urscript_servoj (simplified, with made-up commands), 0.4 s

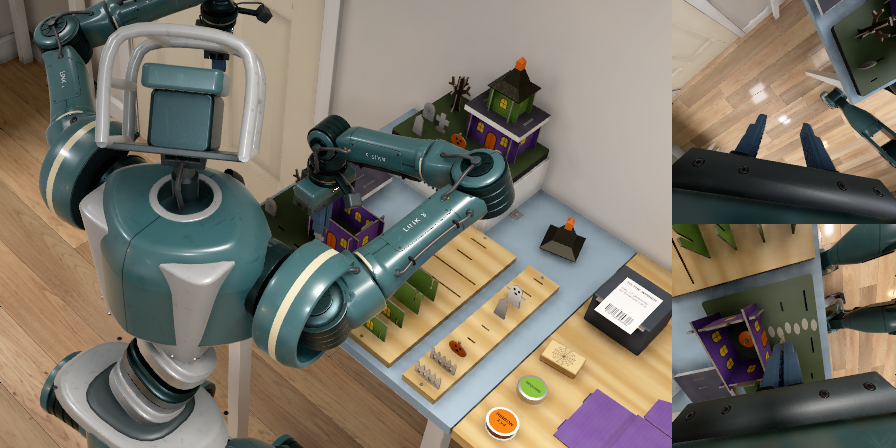R joints 111 20 -108 114 -75 72 8, 353 -29 95, 0 0 -100, -99 15 0, 2. L joints 96 57 -77 94 95 -108 -16, 470 314 198, -1 -1 -100, -82 -57 1, 48. Torso joints 327. Base. Camera -681 -666 1320, 61 36 -71, 58 -81 9
right: servoj([1.9418, 0.3447, -1.8922, 1.9984, -1.3177, 1.2638, 0.1354])
right: rq_move(250)
left: servoj([1.6737, 0.9864, -1.3357, 1.6384, 1.6610, -1.8866, -0.2859])
left: rq_move(145)
set_torso([0.327])
set_base([0.000, 0.000, 0.0000])

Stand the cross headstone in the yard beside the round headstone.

right: servoj([1.8596, 0.0638, -1.8735, 1.7232, -1.3161, 1.2530, 0.1520])
right: rq_move(255)
left: servoj([1.6726, 0.9870, -1.3357, 1.6394, 1.6610, -1.8849, -0.2857])
set_base([0.000, 0.000, -0.0001])
